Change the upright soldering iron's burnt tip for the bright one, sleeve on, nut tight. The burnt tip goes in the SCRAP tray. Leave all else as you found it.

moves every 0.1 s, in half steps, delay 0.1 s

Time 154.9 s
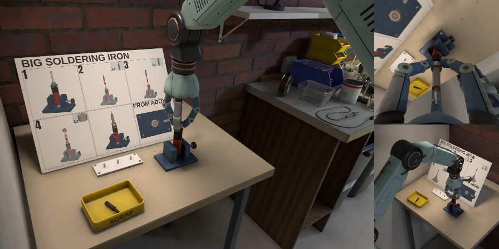C529 R503591415500600501579501438018t500483646i514508646m485508647e544482352

R500500500500454500500t500496500i504502500m496502500
R500500500500424500500
R500500500498400501500t500498500i502501500
R500500500498392501500t500499500i501501500
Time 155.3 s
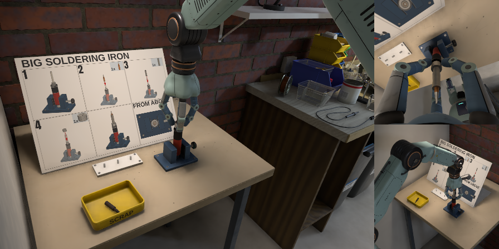C529 R503590415500600501597501478026t500479646i518510646m481510647e544482352

R500500500500388500500t500499500
R500500500500390500500i501501500
R500500500500388500500
R500500500500390500500
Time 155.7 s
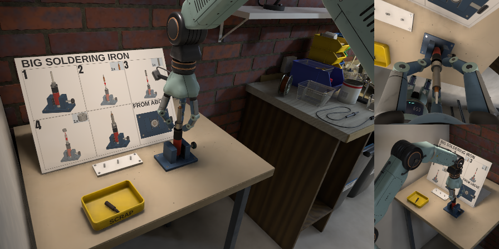C529 R503590415500600500588500548028t500478646i519511646m481511647e544482352

R500500500498390501500
R500500500498390501500
R500500500500388500500
R500498500500388500500
